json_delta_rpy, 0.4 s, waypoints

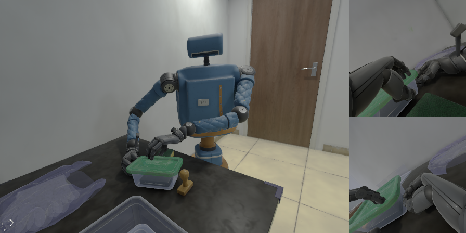R 450 -437 35, 71 67 -22, 70 -71 11, 0, tips 18 39 121, 24 52 123, 6 48 123, -13 52 121. L 423 -368 72, 28 -59 -76, -49 59 -64, 40, tips 17 -18 124, 26 -75 125, 6 -75 125, -15 -75 121. Camera 1093 -287 442, -96 5 -28, 8 99 -9

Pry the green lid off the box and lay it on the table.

{"right": {"position": {"x": -3.0, "y": -4.8, "z": 2.2}, "rotation": {"roll": 0.1, "pitch": 0.1, "yaw": 0.0}, "grip": 0.58, "thumb": {"thumb_x": -1.6, "thumb_y": -39.6, "thumb_z": 2.5}, "index": {"index_x": 3.7, "index_y": 39.3, "index_z": 0.8}, "middle": {"middle_x": 0.0, "middle_y": 39.6, "middle_z": 2.7}, "ring": {"ring_x": -3.0, "ring_y": 33.5, "ring_z": 0.5}}, "left": {"position": {"x": 4.7, "y": 0.0, "z": 4.5}, "grip": 0.34, "thumb": {"thumb_x": 0.0, "thumb_y": -5.7, "thumb_z": -0.5}, "index": {"index_x": 0.0, "index_y": 3.6, "index_z": -0.6}, "middle": {"middle_x": 0.0, "middle_y": 1.2, "middle_z": 0.0}, "ring": {"ring_x": 1.0, "ring_y": 6.0, "ring_z": 0.0}}}
